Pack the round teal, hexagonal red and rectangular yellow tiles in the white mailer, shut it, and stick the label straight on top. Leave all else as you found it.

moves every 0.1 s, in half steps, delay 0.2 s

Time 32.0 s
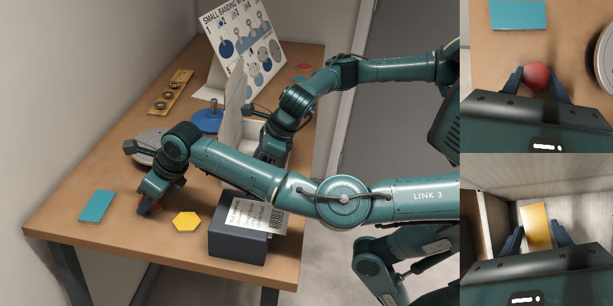C536 R517654435461592504509500600058e578614495 L458654407458589518539500592052e549614366

R518430498 L508424500
R521418501 L511412504500504500500
R529414518500504500500 L516402509500508500500
R534422540500508500522 L524396515500512500500
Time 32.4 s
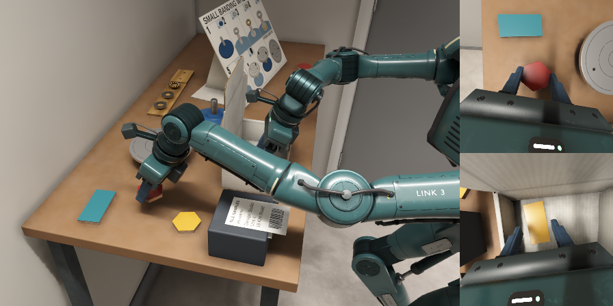C536 R520642435461592504509500600058e578610496 L459642407458589518539500592052e548610365

R536452570500512502500e523462565 L529394518500516500500
R538484594500516502500e535474584 L535398517500518500500e497462505
R538500604500516502500e547480590 L548408514500522500500e500476492
R538504604502516500500e552484585 L562420513500528500500
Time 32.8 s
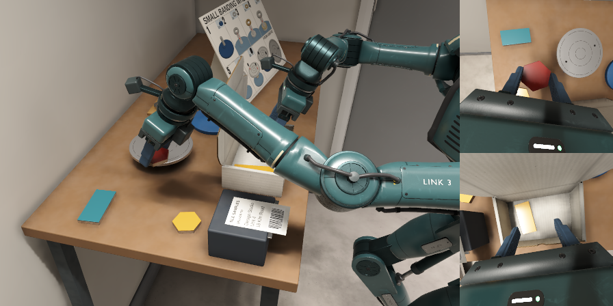C536 R527629446460591507516500599074e580602504 L464619410460589522548500587052e547600364

R538502604502518500500e557490581 L575436504500534500500
R538504604500518500500 L584458501500538498500
R538504604500518502500 L586480499500538498500
R538502604502516502500 L587490497500538498500e508516443
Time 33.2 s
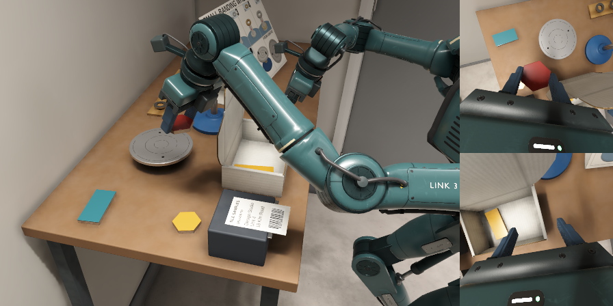C536 R536629469460591512529500596080e591598523 L479603412465589530567501574052e547597359

R538502604502516502500 L590502500500538498500e511504432
R538502604502518500500 L594510509502538498500e512498436
R538502604502518500500 L593526530502534498500e510514461
R538502604500518502500 L585540548500530498500
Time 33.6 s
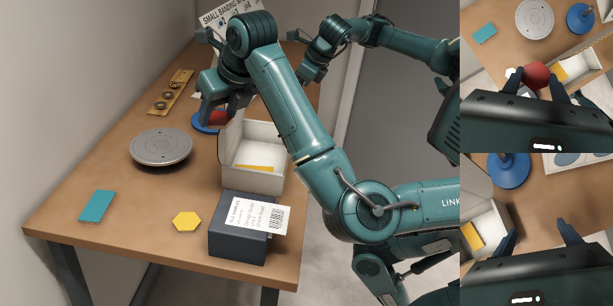C536 R544630491461590518540499591080e607600538 L498601412475589538585501553052e548600347

R538504604500518502500 L566554567500520498500
R538504604502516502500 L549562579502512498500
R538502604502516502500 L534564585
R538502604500518502500 L526564586
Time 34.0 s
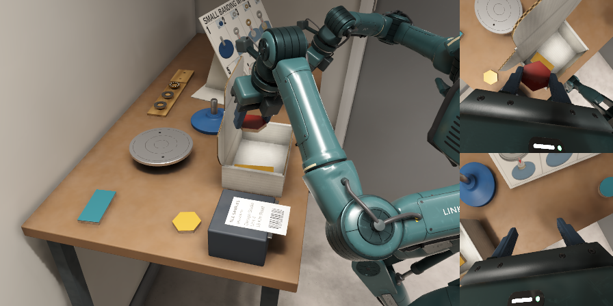C536 R552630514463590523552500585080e626600547 L515610423483589542593501536052e549605344

R538502604500518502500 L524562587500500500500
R540502604502516502500 L523560583
R540502604502516502500 L519550565
R537502600502516502500 L513536546
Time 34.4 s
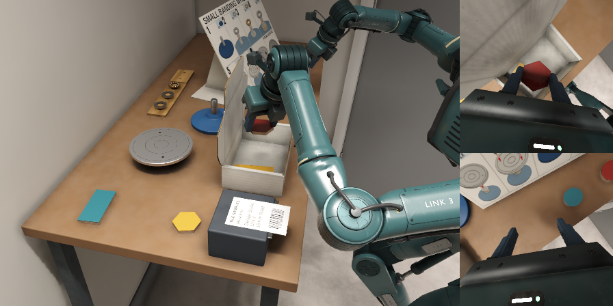C536 R560631534464589528562500579080e645600551 L520622440484589543594500535052e548611354

R531502581500514500500 L505518523
R521500557500510500500 L502504508
R511500530
hold
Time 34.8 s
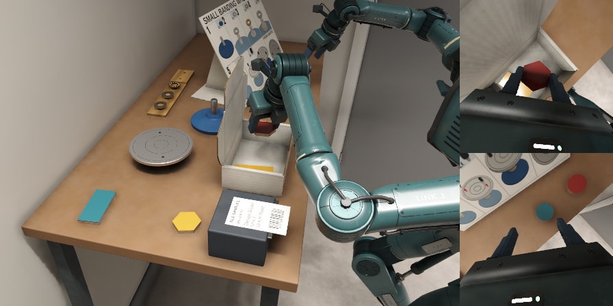C536 R568631557467589533571500571080e658599551 L523631451484589543594500535052e549614362

hold
R500500498500502500500
hold
hold
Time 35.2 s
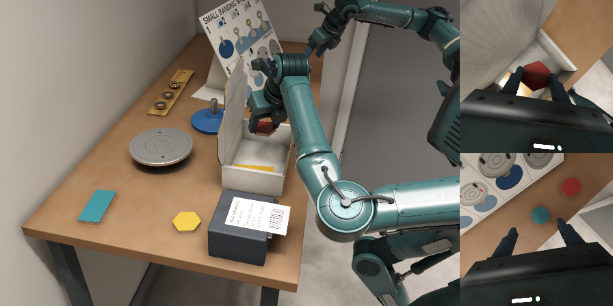C536 R569631559468589533572500570080e659598551 L523631451484589543594500535052e549614362

R495520507 L501522504
R491542516 L500544508
R489564525 L498562511
R488574527 L499568513
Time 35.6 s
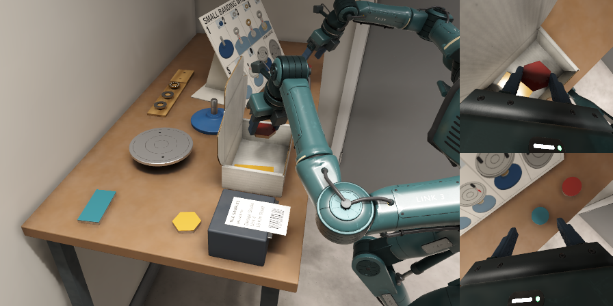C536 R568633560468588534572500569080e659599551 L523632451484589543594500535052e549615362

R487568523 L500562510
R488554519 L500550508
R489542515 L499540504
R490534510 L500532502
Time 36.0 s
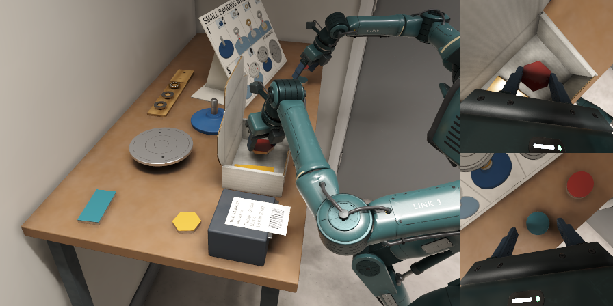C536 R565649565468589533572500569080e658600551 L523647454484589543594500535052e550622362

R495520505 L500518502
R498506502
hold
R500504502502500500460 L500500500500500500511
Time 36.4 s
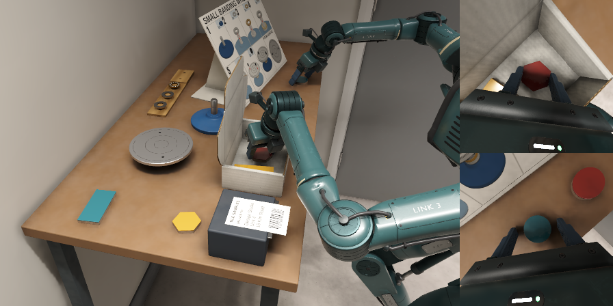C536 R564654567468588533572500569080e657602551 L523653454484589543594500535052e552625362

hold
hold
hold
hold
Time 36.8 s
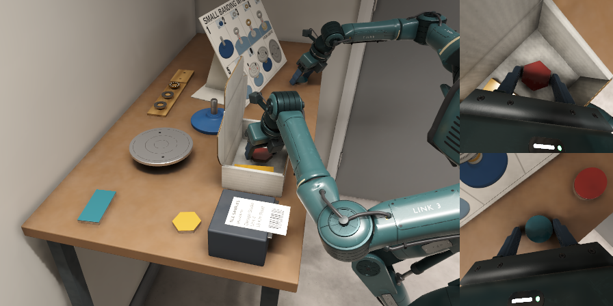C536 R563654567467588534572501570061e656602551 L523653454484589543594500535063e552625361

hold
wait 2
R502478500 L503476493
R503452495500498498500 L505452485
R496434474500492500500 L507430478
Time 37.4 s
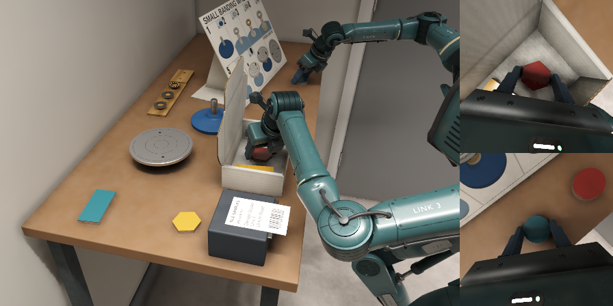C536 R564654567467588534572501569053e657602551 L523653454484589543594500535063e552625361

R487434450500486500500 L508418474
R474450422500478500500 L504408462498498498500e491462486
R465470401500470500500 L496410446498498498467
R459480392500466500500 L485426425496500499500
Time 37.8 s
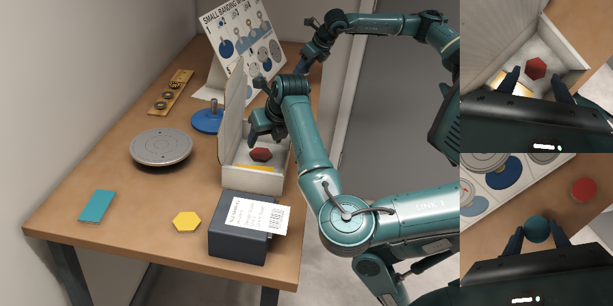C536 R563642562466588532568500573052e656601551 L524639450484589543594500535063e550618359

R461484392500466500500e453500500 L478444411493500497500
R461484392500466500500 L474452403493500497500
R461484392498466500500 L474452401493500497500
R461486392498466500500 L474454401493498497500e511466440
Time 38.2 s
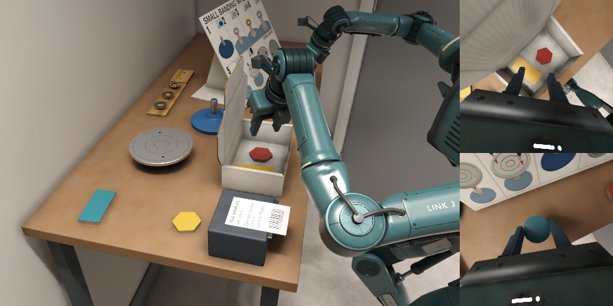C536 R555637539459588523549499587052e647601551 L522622434484590540593500536041e549611351

R463486391500466500500 L472456402493498497500e515454437
R463488391500466500500 L471454400493498497500e518446436
R463490391500466500500 L474456403493500497500
R463490391500466500500 L480464422495500497500e521454456
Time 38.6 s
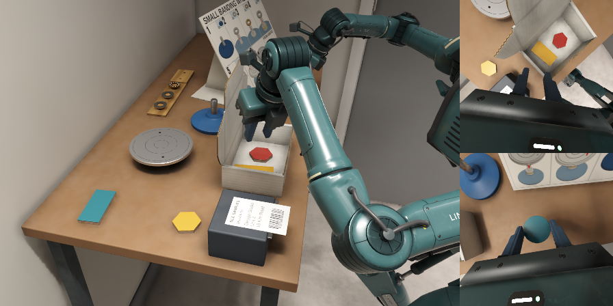C536 R546634516455588512525500597052e633602549 L516612413486592536593500537030e551603337

R463490391498468500500e427496467 L486474446e517462467
R464492393498468500500 L491486471498498498500
R463492391500466500500
R463496391500466500500 L498502500
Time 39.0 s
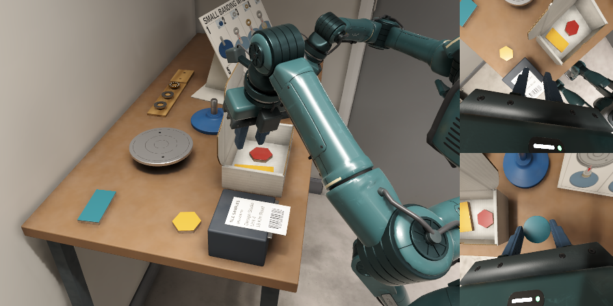C536 R538632492453588500499500600052e616603543 L511604396487594533593500537030e556594327

R465494391500466500500
R466498393500466500500
R466500393498466500500
R466502393498466500500
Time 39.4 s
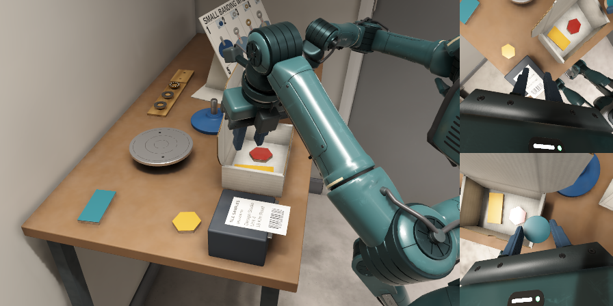C536 R531630468455589488474500596052e599602531 L511604394488594532593500537030e556593327

R468502396500468502500
R475504415500474502500
R480502441498482500500
R489500470498490500500
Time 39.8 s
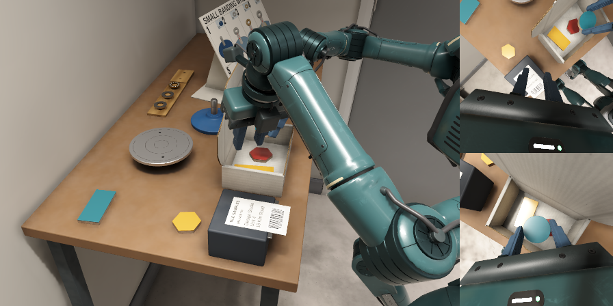C536 R523631445460589477450500587052e587602516 L511604394487594532593500537030e556593327

hold
hold
hold
R500500500
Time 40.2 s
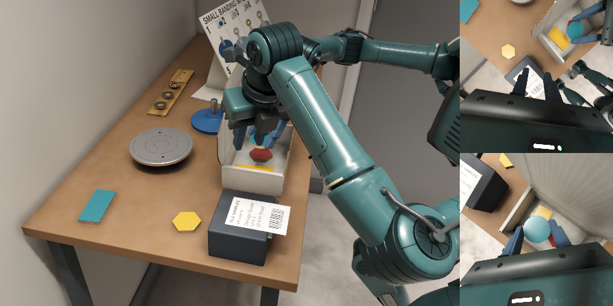C536 R520631436462588473443500582052e583602510 L511604394487594532593500537030e556593327

R500502500
R497518497
R494538493
R492556490 L500500500
R492564490
